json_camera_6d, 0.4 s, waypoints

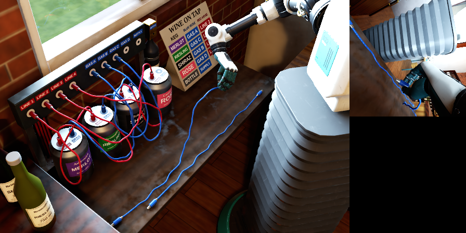R 197 -123 1565, -30 92 23, 77 38 -51, 9, tips 15 34 125, 20 59 127, 4 58 125, -13 53 122, -28 52 110. Base. Camera 1187, 1 -69 -72
{"arm": {"position": [0.197, -0.123, 1.565], "rotation": [0.558, -0.027, 0.829, 0.773, 0.379, -0.508], "gripper": 0.009, "thumb": [0.015, 0.034, 0.125], "index": [0.020, 0.059, 0.127], "middle": [0.004, 0.058, 0.125], "ring": [-0.013, 0.053, 0.122], "little": [-0.028, 0.052, 0.110]}, "base": [0.000, 0.000, 0.000]}

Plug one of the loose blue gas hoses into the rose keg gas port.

{"arm": {"position": [0.155, -0.137, 1.529], "rotation": [0.467, 0.262, 0.844, 0.728, 0.428, -0.535], "gripper": 0.000, "thumb": [0.017, 0.056, 0.117], "index": [0.020, 0.043, 0.121], "middle": [0.004, 0.052, 0.123], "ring": [-0.013, 0.051, 0.121], "little": [-0.028, 0.052, 0.110]}, "base": [0.000, 0.000, 0.000]}
